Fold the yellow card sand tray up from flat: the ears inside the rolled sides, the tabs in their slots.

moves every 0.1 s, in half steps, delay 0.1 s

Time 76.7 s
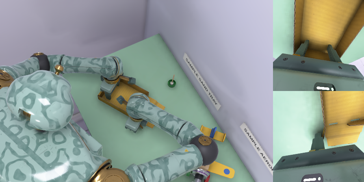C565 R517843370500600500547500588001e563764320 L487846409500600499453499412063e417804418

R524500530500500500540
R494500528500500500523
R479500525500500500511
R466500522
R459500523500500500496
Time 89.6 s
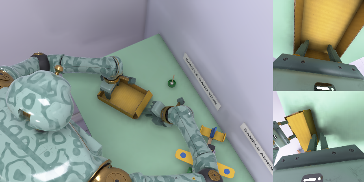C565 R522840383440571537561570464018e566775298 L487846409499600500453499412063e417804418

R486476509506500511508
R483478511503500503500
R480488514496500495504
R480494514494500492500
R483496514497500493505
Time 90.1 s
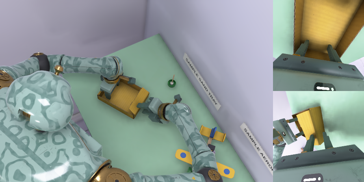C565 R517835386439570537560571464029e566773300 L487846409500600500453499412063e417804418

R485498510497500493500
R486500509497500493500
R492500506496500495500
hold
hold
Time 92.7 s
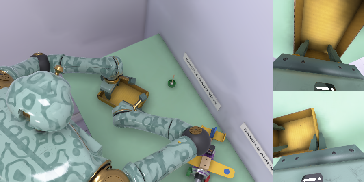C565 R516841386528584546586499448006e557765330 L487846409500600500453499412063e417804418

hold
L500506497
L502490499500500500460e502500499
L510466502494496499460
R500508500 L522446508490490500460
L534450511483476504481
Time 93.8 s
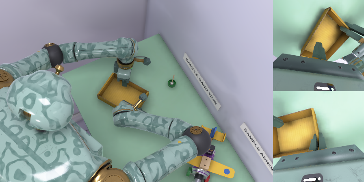C565 R516841387528584547586500449006e558765329 L504833410499596473493473404000e433792422

L583490463474456500500e558498463
L587496452477458498500e557500459
L573508459485470497500
L550514472490484498500
L524512485496492498500
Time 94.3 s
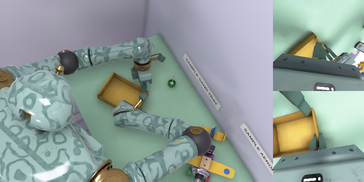C565 R516841387528584547586500449006e558765329 L523833400509590457521456413000e447791412

hold
L500502500
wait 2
L500500500
R499506498498500501507 L500502500
L500508500
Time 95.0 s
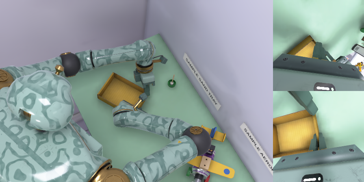C565 R516841387528584547586500449006e558765329 L524833400511590457522456413000e447791412

L500512500
L498514501
R499506498498500501507 L497516503
R499508498 L497520503
R499508498498500501507 L494522502
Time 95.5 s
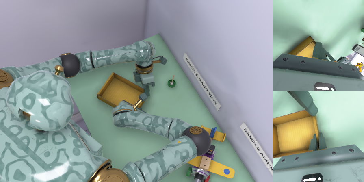C565 R516842387528584546586500449007e557765329 L524835400511590457522456413000e447792411

R499508498498500501507 L494524502
L494526502
hold
hold
hold
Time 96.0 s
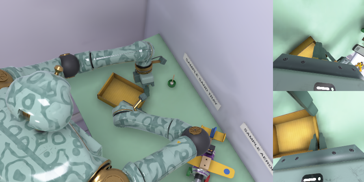C565 R516842387528584546586500449007e557766330 L524836400512589457522455413000e446792411

hold
hold
R500504500500500503519 L494516502
R500500500 L494506502
R502494499 L494494502
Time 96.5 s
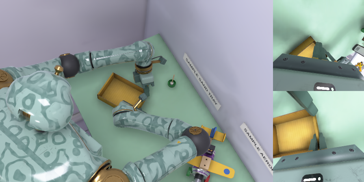C565 R516842387528584546586500449011e557766329 L523836400512589457522455413000e446792411

R500484500498500501500 L491482505
R499470498494500502500 L473468514503502500500
R499456498489500506500 L450462525504506499514
R500454500485500507500 L439466526507514499500
R501458502482500509504e504448505 L438468519513524500515
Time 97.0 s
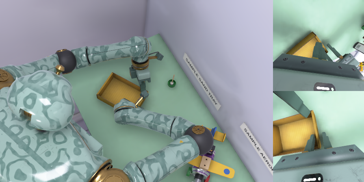C565 R516836387525587543586500449026e559761329 L518830403510590459521457412011e441792416

R501466502480500511500 L444472514518530501500
R503472500480502511507 L451474509518530501513
R506472498480500511500 L454476507518530501500
R512470496480500511512 L457478507517532499512e480486519
R517468496480500511500 L458478506517532499500e481486518
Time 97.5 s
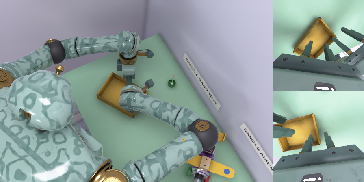C565 R517826387515595526586500449048e560748329 L503822407502596472495472404050e431788426

R522466495480500511514 L460478504518530501513e482482519
R525464493480500511500 L460478504518530501500
R525464493480500511507 L461478506517530502506
R521470494485502510500 L468482505514524501500
R516476497488502507500 L477488503510518500500
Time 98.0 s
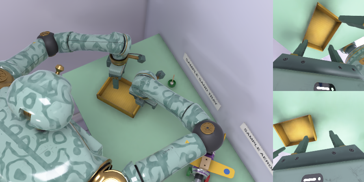C565 R523817385505599509586500449070e562741325 L492816409497599488469488406070e426783431

L487494500
hold
hold
hold
hold
R499498498
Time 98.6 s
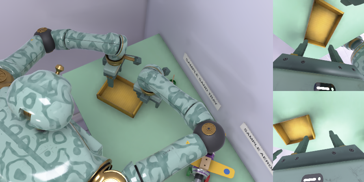C565 R525815385503600505586500448070e562741325 L490815409497600491463490407070e425782432

R497498497 L499498498
hold
hold
hold
hold
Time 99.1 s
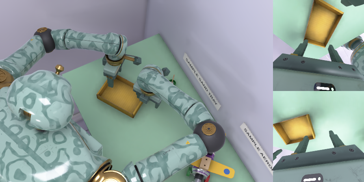C565 R524815385503600505586500448070e562740325 L490815409497600491463490407070e425782432

hold
hold
hold
hold
hold
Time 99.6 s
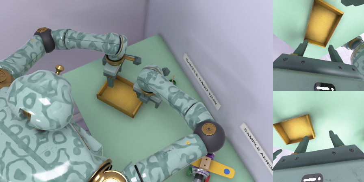C565 R524815385503600505586500448070e562740325 L490815409497600491463490407070e425782432

hold
hold
hold
hold
hold
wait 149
done
